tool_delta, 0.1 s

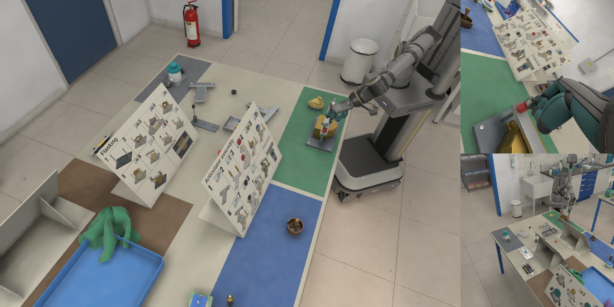R 419 884 900, -18 98 -1, -98 -18 -6, 0, tips 18 37 68, 14 45 106, 5 37 63. Base. Camera 1032, -1 77 64, 100 1 0

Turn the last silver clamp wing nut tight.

R521513503500500500500t501500500i501494498m500499501 B500500500
